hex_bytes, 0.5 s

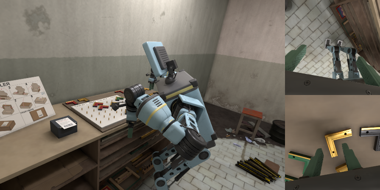R 155 532 1715, 0 100 0, 51 0 86, 42. L -11 443 747, -1 97 26, -1 -26 97, 110. Base. Camera 1486, 4 34 94, 99 -11 0

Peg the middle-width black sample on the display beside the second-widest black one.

707D968DF8097FC9AB9E0800800800800800800000800800800
